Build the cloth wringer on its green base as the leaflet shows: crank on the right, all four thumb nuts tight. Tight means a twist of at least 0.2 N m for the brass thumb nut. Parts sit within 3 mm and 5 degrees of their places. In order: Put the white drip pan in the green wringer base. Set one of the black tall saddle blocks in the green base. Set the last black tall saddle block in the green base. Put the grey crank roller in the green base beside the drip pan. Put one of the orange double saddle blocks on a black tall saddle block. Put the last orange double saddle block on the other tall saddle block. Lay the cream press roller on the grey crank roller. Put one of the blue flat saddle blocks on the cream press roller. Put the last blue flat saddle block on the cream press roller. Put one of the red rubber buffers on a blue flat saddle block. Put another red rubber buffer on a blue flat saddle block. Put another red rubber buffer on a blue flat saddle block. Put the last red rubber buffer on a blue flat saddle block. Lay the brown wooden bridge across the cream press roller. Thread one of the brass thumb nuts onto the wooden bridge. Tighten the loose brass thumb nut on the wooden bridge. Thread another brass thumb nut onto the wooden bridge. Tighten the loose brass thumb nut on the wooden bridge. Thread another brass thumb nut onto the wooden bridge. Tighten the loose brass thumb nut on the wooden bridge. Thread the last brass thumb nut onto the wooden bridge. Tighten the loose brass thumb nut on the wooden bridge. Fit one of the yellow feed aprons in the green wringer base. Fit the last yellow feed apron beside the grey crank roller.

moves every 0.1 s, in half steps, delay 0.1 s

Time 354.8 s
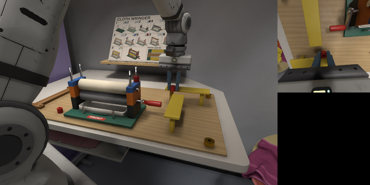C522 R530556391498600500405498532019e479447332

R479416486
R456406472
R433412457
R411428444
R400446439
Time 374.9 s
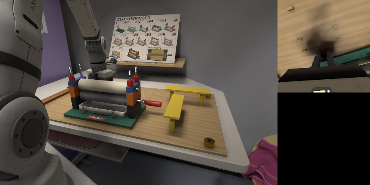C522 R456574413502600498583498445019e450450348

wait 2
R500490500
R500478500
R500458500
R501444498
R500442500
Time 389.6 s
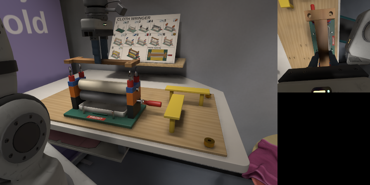C522 R467528382499600498467498406033e447434298

R498526499
R498524499
R500522500
R502522501
R501522498
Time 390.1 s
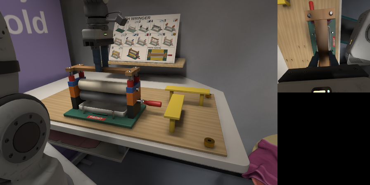C522 R467535382499600498467497406033e448434302

R500520500
R500516500
R500510500
hold
hold
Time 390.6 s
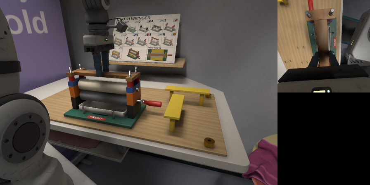C522 R467539382499600498467498406033e448434304

hold
hold
R500504500500500500515
R500504500500500500510
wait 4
R500492500
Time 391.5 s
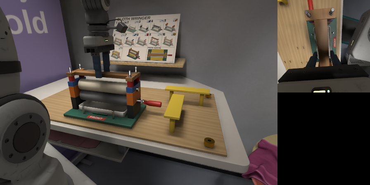C522 R467539382499600498467498406043e448435304

R500478500
R498456499
R498434499
R485430500500500500496
R465448501
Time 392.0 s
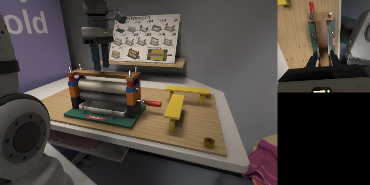C522 R466531382499600498467498406043e447434300

R437476502
R408502505
R385518505
R374524506
R372526506
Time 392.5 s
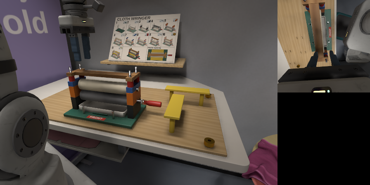C522 R451525382500600498467498406039e446434296

R370526507
R370528507
R372536506501498502500
R381550506
R393570505
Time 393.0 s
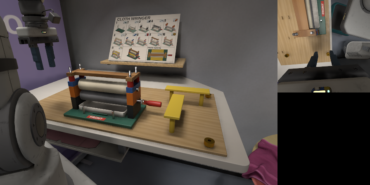C522 R418532384501600498467498406039e442435305

R414590506
R437604504
R462602502
R481588501
R494566500
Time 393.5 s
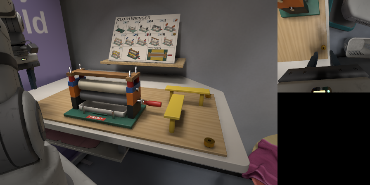C522 R394555385500600498468499405039e430439322

R500544500
R502524501
hold
R500502500
hold
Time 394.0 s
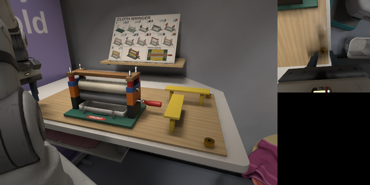C522 R394566385500600498468498405039e427442328

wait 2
R499508502
R499520502
R499532502
R499534502
R499530502
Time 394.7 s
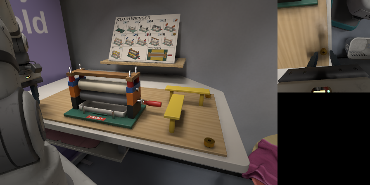C522 R393570385500600498468498405039e425443331

R499520502
hold
R500502500
R500500500500500500475
hold
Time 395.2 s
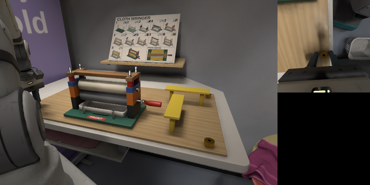C522 R393574386500600498468498405039e424445334

hold
hold
hold
hold
R500498500
R500490500
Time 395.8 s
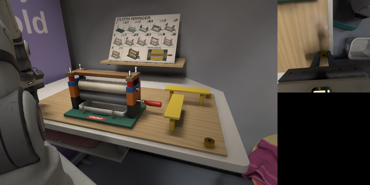C522 R393575386500600498468498405024e424445334

R500478500
R501458498
R501444498
R500440500
R500448500
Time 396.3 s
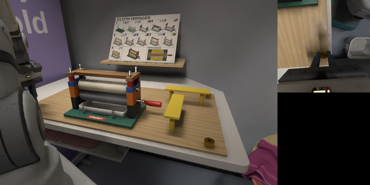C522 R393567386500600499468499405024e426442329

R500464500
R500478500
R500490500
hold
hold
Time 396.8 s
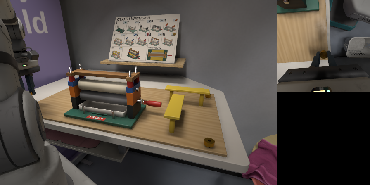C522 R393558386500600498468498405024e429440324

hold
R500488500
R502472501
R508450500500494500500
R517434498500484500500
R533430499500466500500
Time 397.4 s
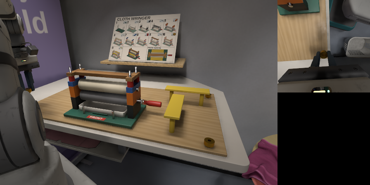C522 R394554386500600498468498405024e431439321

R550438499501448498500
R568448501501432498500
R581454501502420501500
R587458498500412500500
R588460496500410500500
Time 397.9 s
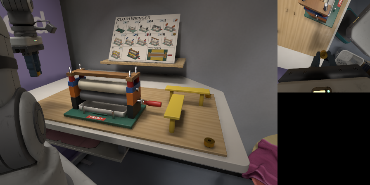C522 R408537386500600499519499402024e440435310

R581462499501414498500
R577464500501422498500
R566468499500432500500
R556472498500440500500
R546478500501452498500
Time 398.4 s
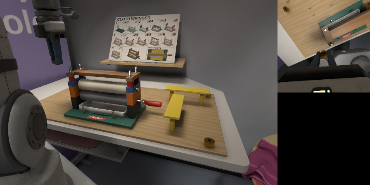C522 R429527385499600499580500440024e445434301

R535482499501464498500
R523488500500476500500
R515492500500484500500
hold
hold
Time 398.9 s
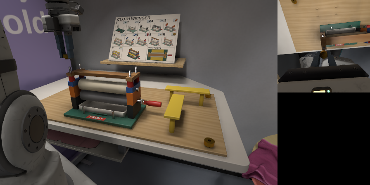C522 R437523385500600499594500467024e446434298

hold
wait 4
R500510500
R500520500501500498500
R499524502
R500524500501498498500
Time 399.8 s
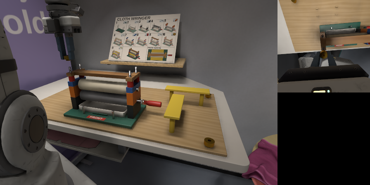C522 R437525385500600499595499467024e446434299

R500522500
R500518500
R500518500
R500520500
R500520500
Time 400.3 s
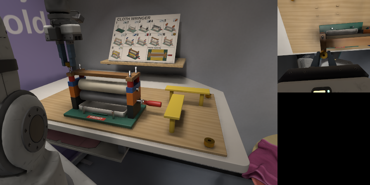C522 R437531385501600499595499468024e445434301

R500516500500508500500
R500508500500548500500
R500502500502592501500
R500502500502616499500
R499502502501620498500
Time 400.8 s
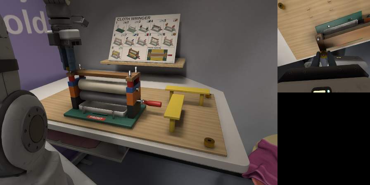C522 R437534385501600499579499439024e445434302

R499502502500620500500
R499502502502620501500
R499502502502620499500
R499502502502620499500
R499502502502620501500
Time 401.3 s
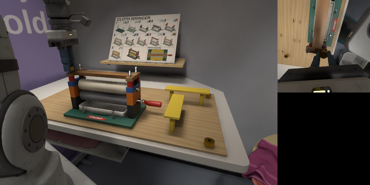C522 R437534385501600499482499402024e445434303

R499500502502620501500
R500500500502620501500
R500502500502620501500
R500502500502620499500
R502502501501620498500
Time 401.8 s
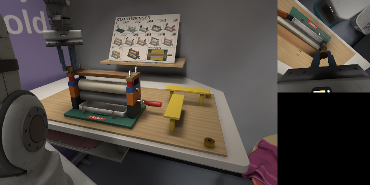C522 R437534385501600499405501470024e445434303

R502500501502618501500
R500500500502620501500
R500502500501620498500
R500502500501620498500
R500500500502620499500
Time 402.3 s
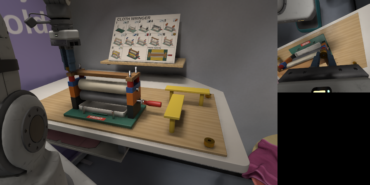C522 R437534385501600499429502570024e445434303

R500500500502620501500
R500502500502620501500
R500502500502620501500
R500502500502620499500
R500500500502620499500
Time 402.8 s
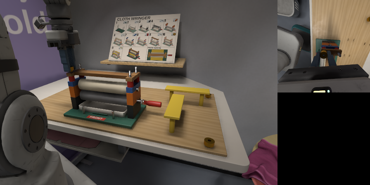C522 R437534385501600498529501596024e445434303

R500500500502620499500
R500500500502612499500
R500500500502572499500
hold
hold
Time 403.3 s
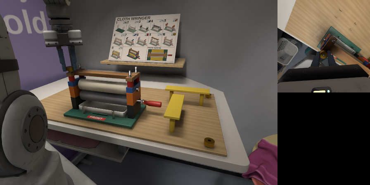C522 R437534385501600499595500532024e445434303

hold
R499500502500498500515
R499500502500488500508
R499500502500448500500
R500500500500406500500
R500498500500382500500
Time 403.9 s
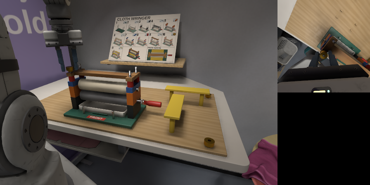C522 R437535385501600499590500545032e445434303

R500498500500378500500
R500500500498378499500
R500500500498378499500
R500500500498378499500
R500500500498378501500
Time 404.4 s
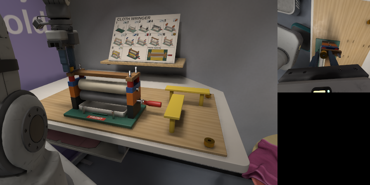C522 R437534385501600499502501600032e445434303

R500500500498378501500
R500500500500378500500
R500500500500378500500
R500500500498376499500
R502500501498376499500
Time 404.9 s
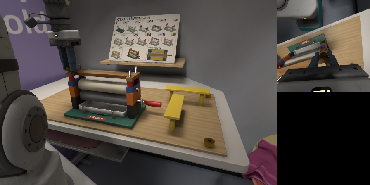C522 R437534385501600499412502547032e445434302

R500500500498378501500
R501498498498378501500
R500500500500378500500
R500500500500378500500
R500500500498378499500
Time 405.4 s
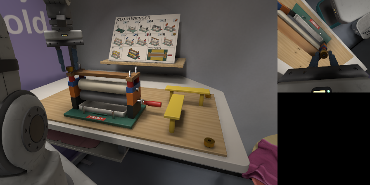C522 R437534385501600499419500441032e445434303

R499500502498378499500
R500500500500378500500
R501498498500378500500
R500498500498378499500
R500500500498378501500
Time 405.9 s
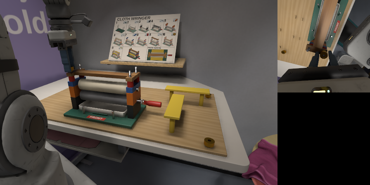C522 R437534385501600499506499400032e445434302

R500500500498384501484
R500500500500422500500
R500500500500474500500
R500500500502540501500
R500500500502594501500
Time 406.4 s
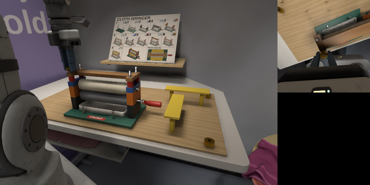C522 R437534385501600499581498441025e445434303

R500500500502618501500
R500500500500624500500
R500500500500624500500
R500500500502624499500
R500500500502624499500
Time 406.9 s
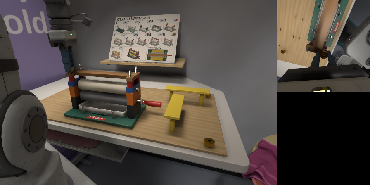C522 R437534385501600499496499400025e445434303

R499500502502624501500
R499500502502624501500
R499500502502622501500
R499500502500622500500
R499500502501624498500
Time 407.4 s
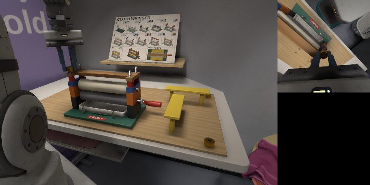C522 R437534385501600499408500460025e445434303

R499500502502624499500
R499500502502624499500
R499500502502624501500
R499500502502624501500
R499500502502624499500
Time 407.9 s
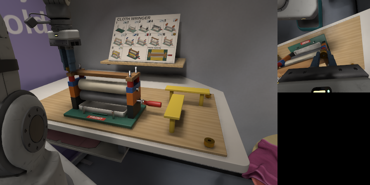C522 R437534385501600499424502565025e445434303

R502500501502624499500
R502500501502624501500
R500500500502624501500
R500500500502622499500
R500500500502622499500
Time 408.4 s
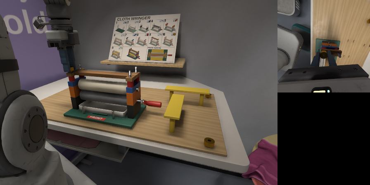C522 R437535385501600499526501596025e445434303

R500500500502624499500
R500500500502616501500
R500500500500574500500
R500500500500528500500
hold
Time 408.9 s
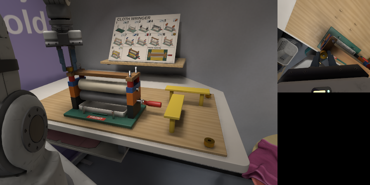C522 R437535385501600499595500532025e445434303

hold
R500500500500498500515
R500500500500490500507
R500500500500448500500
R500500500500404500500
R500500500500382500500
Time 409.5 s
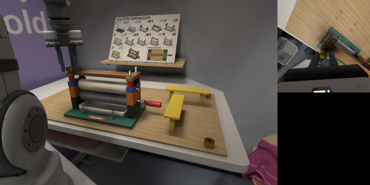C522 R437535385501600499590500544032e445434303

R500500500498378499500
R500500500498378499500
R500500500498378499500
R500500500499378502500
R500500500499378502500
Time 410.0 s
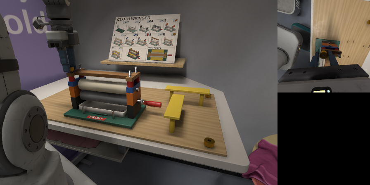C522 R437535385502600499502501600032e445434303

R502500501498378499500
R500500500498378499500
R500500500498378499500
R500500500500378500500
R500498500500378500500
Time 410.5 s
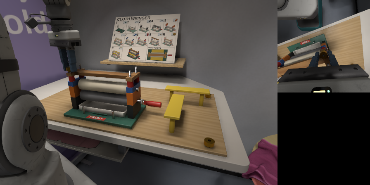C522 R437535385501600499412502547032e445434303

R500498500498378499500
R500500500498378499500
R500500500498376501500
R500500500498376501500
R500500500500378500500
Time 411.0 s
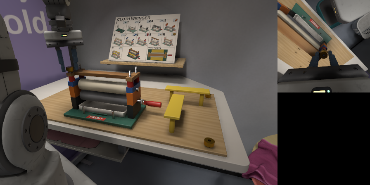C522 R437535385501600499419500441032e445434303

R500500500500378500500
R501500498500378500500
R500500500498378499500
R500500500498378499500
R500500500500378500500
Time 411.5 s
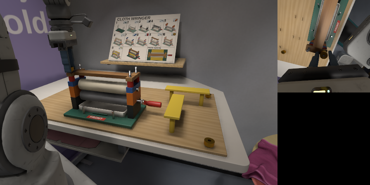C522 R437535385501600499517499401032e445434303

R500500500500386500484
R500498500500424500500
R500500500500472500500
R500500500500540500500
R500500500500594500500
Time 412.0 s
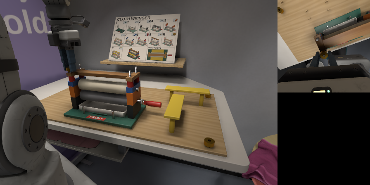C522 R437535385501600499581498441026e445434303

R500500500500618500500
R500500500502624501500
R500500500502624501500
R500500500502624501500
R500500500502624499500
